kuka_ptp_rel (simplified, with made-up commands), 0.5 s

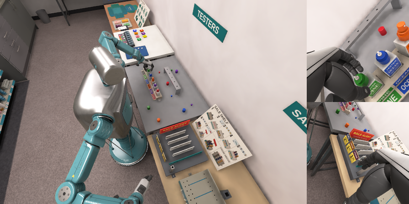R joints 124 116 -114 108 113 -81 -67, 280 -484 188, 0 0 -100, 51 86 0, 96, tips 15 -12 123, 21 106 124, 4 106 125. L joints 74 122 -108 119 62 -17 27, 247 554 96, 0 0 -100, -98 -21 0, 35, tips 15 -22 124, 24 -72 125, 6 -72 125. Torso joints 341. Base. Camera 355 -535 1114, -4 56 -83, 100 4 -2

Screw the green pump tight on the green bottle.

R: PTP_REL {A1 -0.03, A2 -0.09, A3 -0.23, A4 -0.09, A5 -0.03, A6 0.19, A7 -0.08}
L: PTP_REL {A1 22.46, A2 1.34, A3 -12.07, A4 9.85, A5 -29.42, A6 -35.02, A7 47.54}
L: GRIP(35.6)
SET_torso({t1 0.9})
